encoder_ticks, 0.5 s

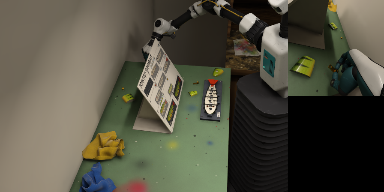R joints -43 103 66 0 43 81, 456 -570 38, 6 3 -100, 87 48 7, 1, tips 18 34 106, 19 56 108, 7 44 66, -10 41 59, -22 41 54. Torso joints 270. Base. Camera 1012 1118 1226, -22 -75 -63, -94 32 -5
1559,3224,2800,2051,2532,2970,1,18,34,106,19,56,108,7,44,66,-10,41,59,-22,41,54,270,0,0,2048

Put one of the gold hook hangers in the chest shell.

1570,3220,2802,2034,2533,2982,0,18,35,105,19,52,106,7,44,66,-10,41,59,-21,41,54,270,0,0,2048
